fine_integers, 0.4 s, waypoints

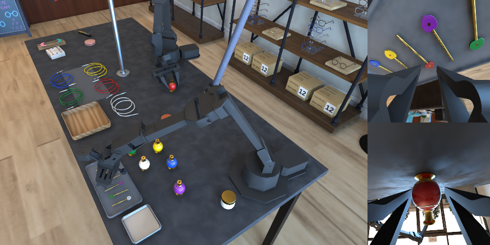R 153 -160 809, -12 84 -53, -99 -11 6, 52. L 592 275 800, 37 -20 -91, 48 88 0, 26. Camera 544 894 1590, -29 -68 -68, -92 39 0
15279,-15957,80920,-17014,15750,9956,5200,59158,27494,80047,6668,26332,-1490,2600

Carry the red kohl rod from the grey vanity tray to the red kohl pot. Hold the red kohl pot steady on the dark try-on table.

15288,-15958,80922,-16996,15762,9948,5242,58844,27602,79958,6674,26512,-1490,2601
